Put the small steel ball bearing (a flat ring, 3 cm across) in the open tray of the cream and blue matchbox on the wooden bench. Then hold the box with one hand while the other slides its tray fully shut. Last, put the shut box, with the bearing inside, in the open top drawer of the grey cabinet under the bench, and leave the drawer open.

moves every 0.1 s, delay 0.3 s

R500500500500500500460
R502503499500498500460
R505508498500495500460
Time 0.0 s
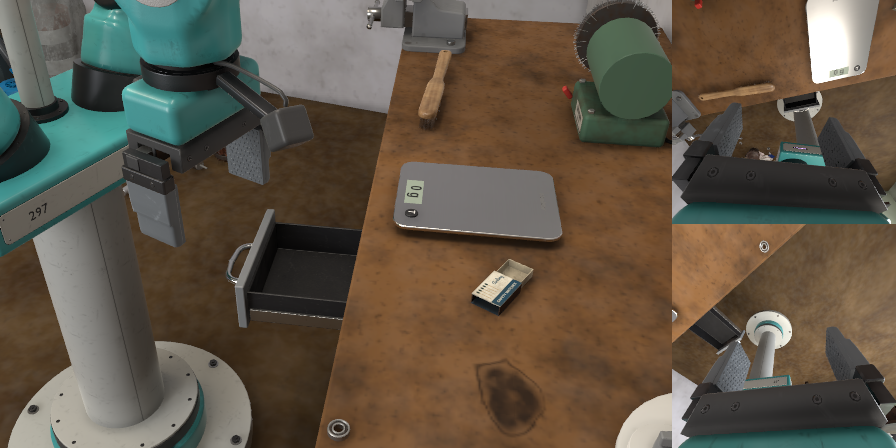C536 R474582369500600499446499416094 L548572498499600500445499416094

R509514497500491500460
R513519495500487500468
R516522494500484500500
R518524494500483500500
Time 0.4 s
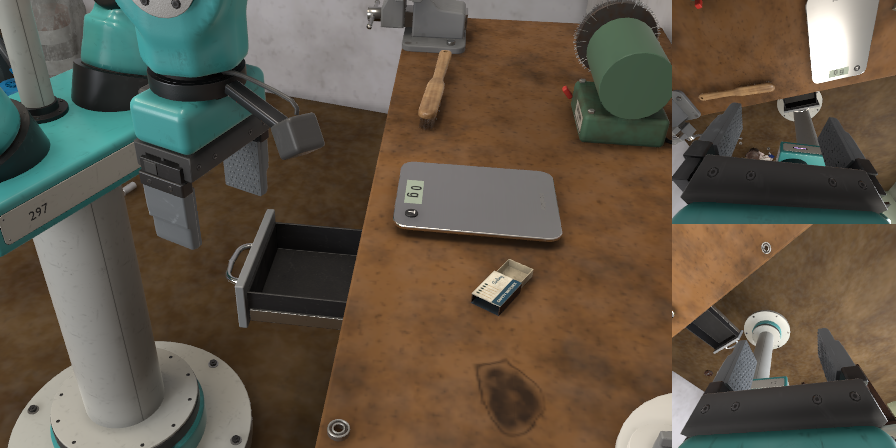C536 R476584369500600499451499413071 L548571498499600500445499416094

R518525494500483500500
R518525494500483499500
R518525494500483499500
R517525494500483500500
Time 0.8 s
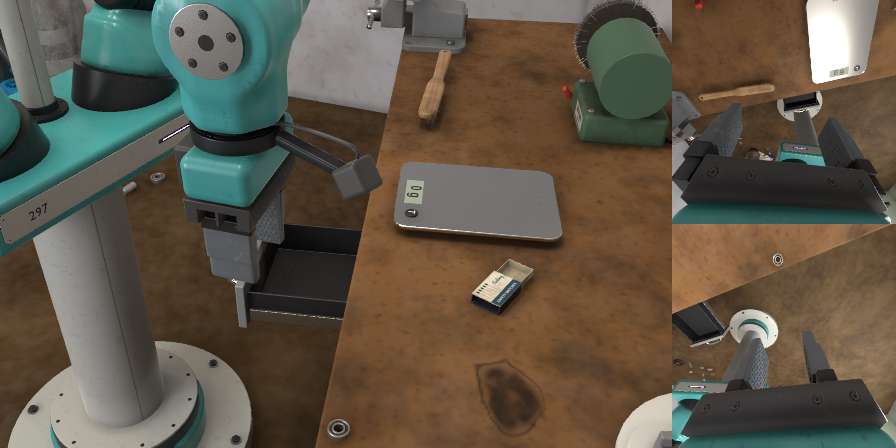C536 R483594366499600500473499404044 L549572498499600500445500416094

R516526494500483500500
R515527495500483500500
R513528495500483500500
R512529496500482499500
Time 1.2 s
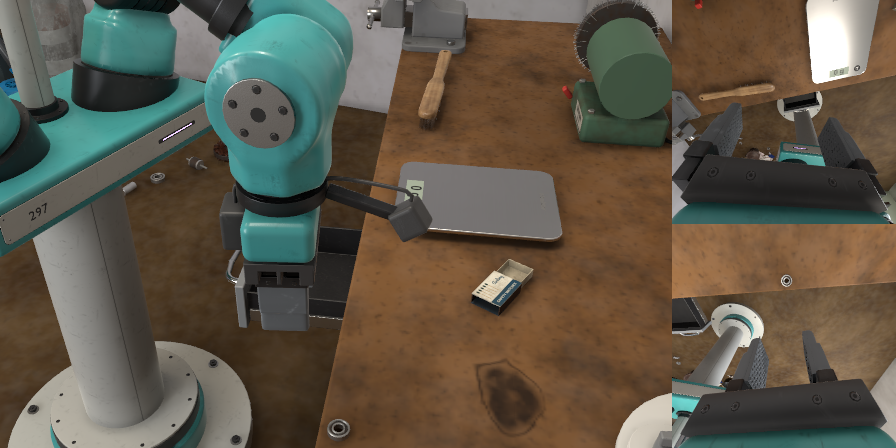C536 R491605364500600500500500400044 L548572498499600500445500416094

R511528496500483499500
R510529497500483500500
R507529497499484500500
R505528498500485499500
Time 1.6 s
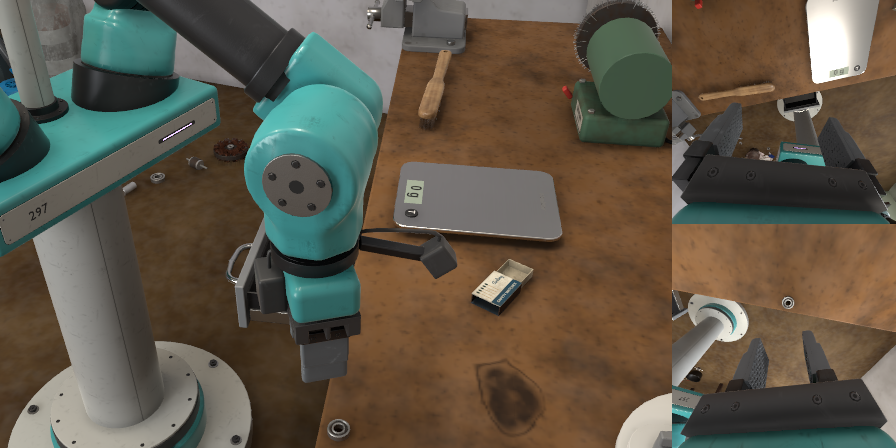C536 R496618362500600500526500403044 L548572498499600500445500416094

R503523499500488499500
R502517500500493500500
R501511500
R500508500
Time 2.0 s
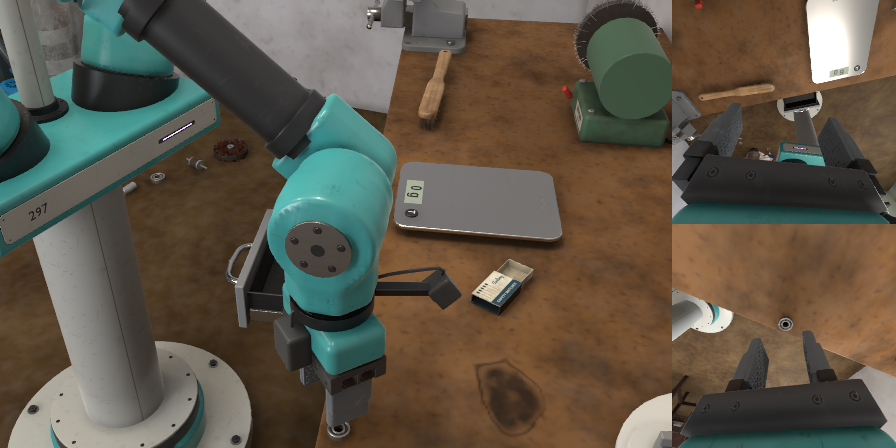C536 R499630360500600500548500412044 L549572498499600500445500416094

R500504500
hold
hold
hold
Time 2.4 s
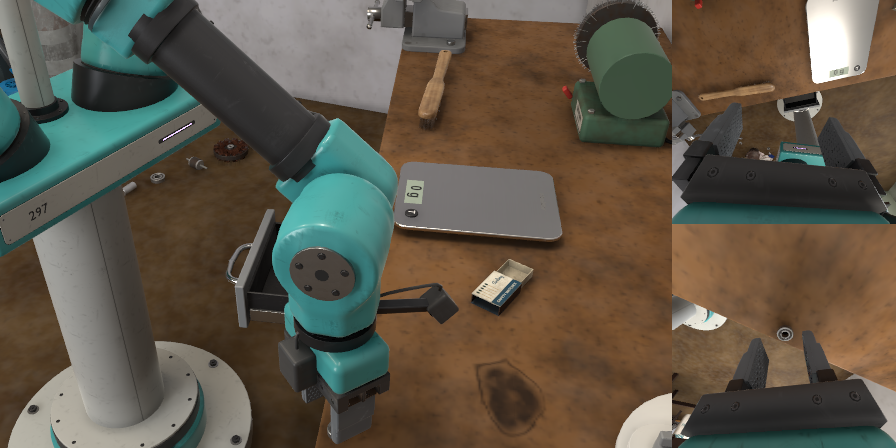C536 R500635361500600500552500414044 L548572498499600500445500416094

R500502500
R501505501
R502506501499500500500
R502505501
R501505501
R501506500
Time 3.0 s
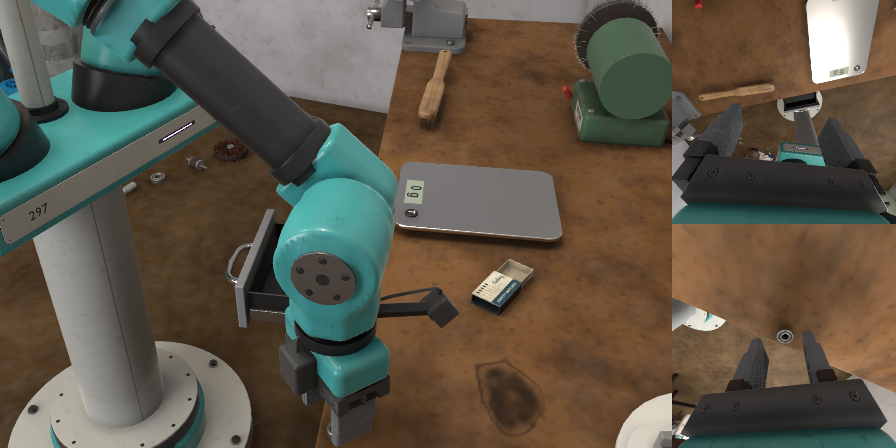C536 R500636361500600500552500414044 L548572498499600500445500416094

R500506500
R500505500
R500505500
R500506500
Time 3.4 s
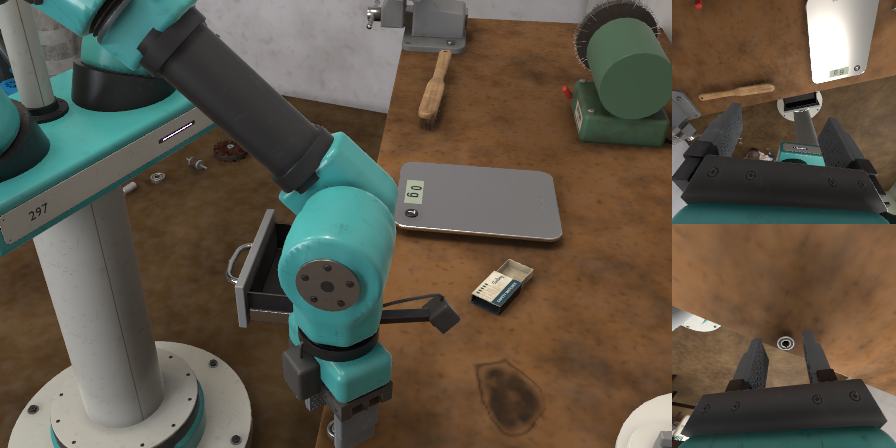C536 R500639361500600499552500414044 L548572498499600500445500416094

R500505500
R500505500
R500504500
R500500500
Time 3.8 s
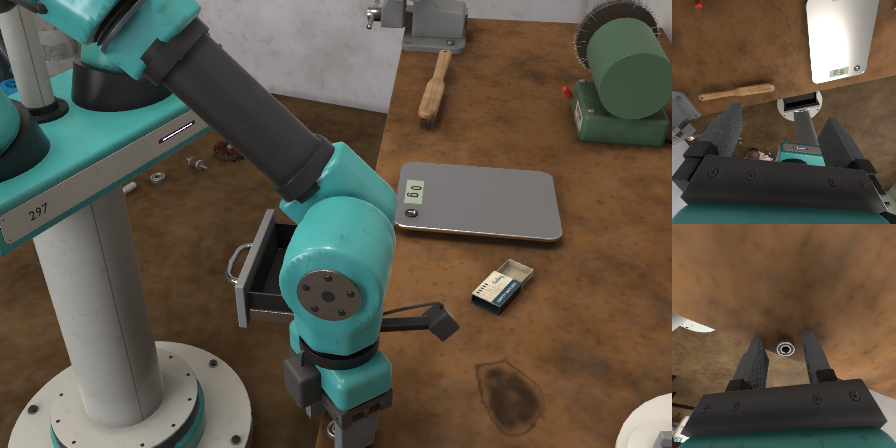C536 R500641361500600499552500414044 L548572498499600500445500416094

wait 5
R500499500
R500498500500500500473
hold
hold
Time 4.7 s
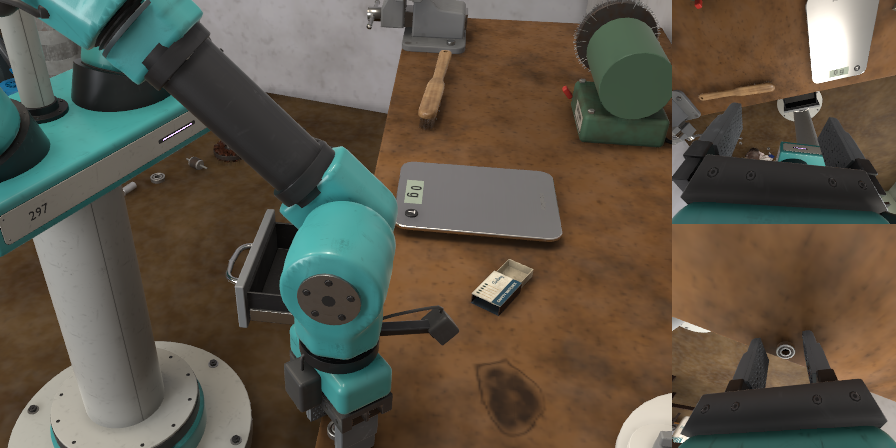C536 R501642361500600499552500414044 L548572498499600500445499416094

hold
hold
hold
R500500500500500500495
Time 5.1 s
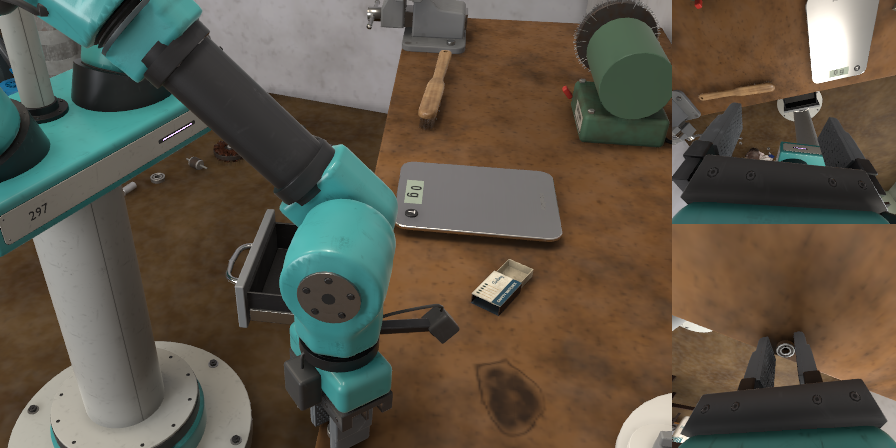C536 R501641361500600499552499414021 L548572498499600500445500416094

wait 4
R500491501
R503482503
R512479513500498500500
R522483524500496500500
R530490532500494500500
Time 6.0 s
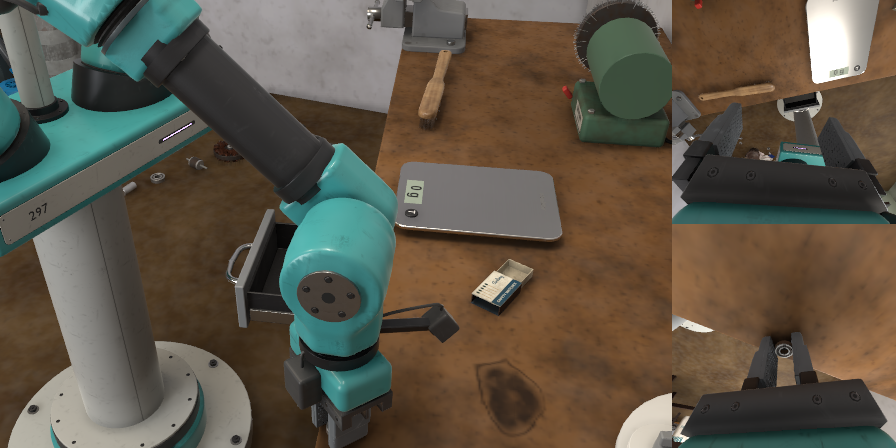C536 R501640361500600499552500414021 L549572498499600500445500416094

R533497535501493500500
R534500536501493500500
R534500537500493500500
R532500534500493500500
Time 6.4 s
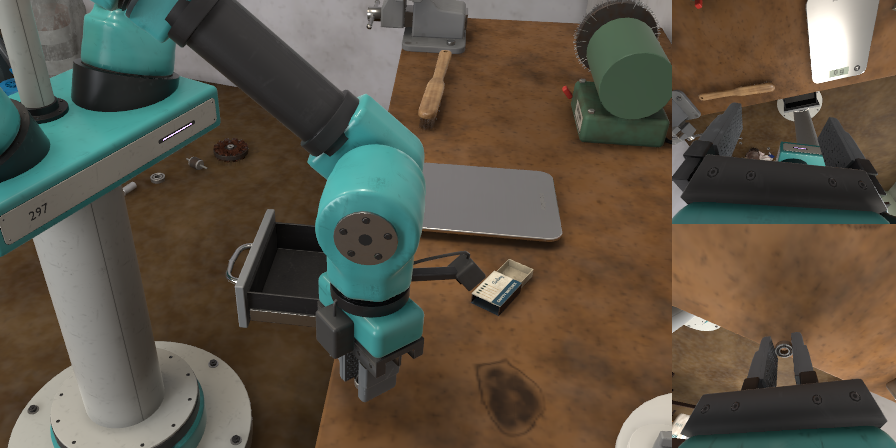C536 R509633371500600499556499417021 L548571498499600500445500416094

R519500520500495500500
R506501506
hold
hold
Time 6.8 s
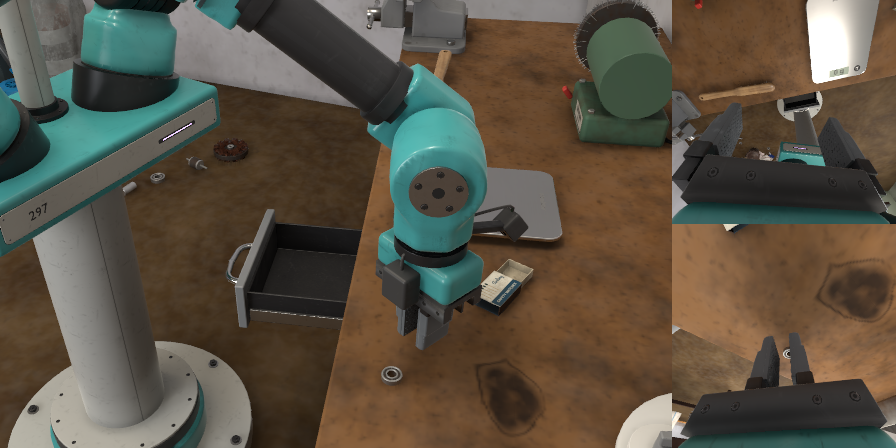C536 R524633387500600500565500424016 L548572498499600500445500416094

R493501495500500500528 L500500500
R486503489
R481505483
R478508482
